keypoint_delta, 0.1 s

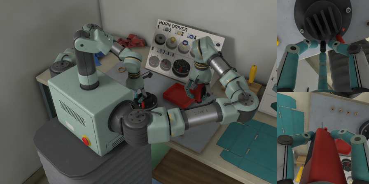R 214 933 1072, -1 100 0, -57 0 82, 41, tips 0 -28 144, 26 13 145, -25 13 145. L -67 1094 1239, 0 100 0, 88 0 -48, 26, tips 0 21 147, 18 -11 146, -18 -11 146. Base. Camera 1986, -3 64 76, 100 5 0

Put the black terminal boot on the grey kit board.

R500499500492500512509500488t500525488i467482479m534482479 L499500500495501502506501496t500495500i496502500m504502500 B500500500
